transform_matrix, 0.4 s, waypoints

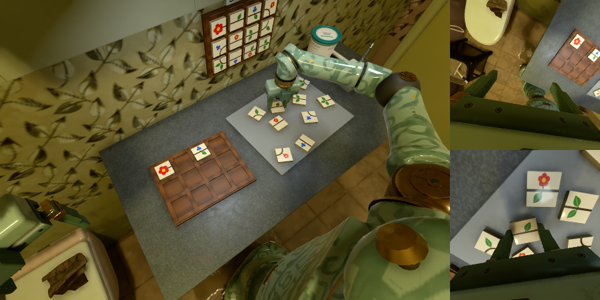R 473 -473 30, 0 -2 -100, -61 -79 1, 51. L 464 238 319, 0 0 -100, 0 -100 0, 110. Base. Camera 244 69 682, 33 -35 -88, -74 -67 -1
right matrix: 0.795 -0.606 -0.001 0.473 -0.606 -0.795 -0.017 -0.473 0.010 0.014 -1.000 0.030; gripper: 0.051
left matrix: 1.000 0.000 -0.001 0.464 0.000 -1.000 0.000 0.238 -0.001 0.000 -1.000 0.319; gripper: 0.110
base: 0.000 0.000 0.000

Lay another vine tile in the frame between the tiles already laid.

right matrix: 0.805 -0.593 -0.001 0.478 -0.593 -0.805 -0.017 -0.456 0.009 0.014 -1.000 0.062; gripper: 0.048
left matrix: 1.000 0.000 -0.001 0.464 0.000 -1.000 0.000 0.238 -0.001 0.000 -1.000 0.320
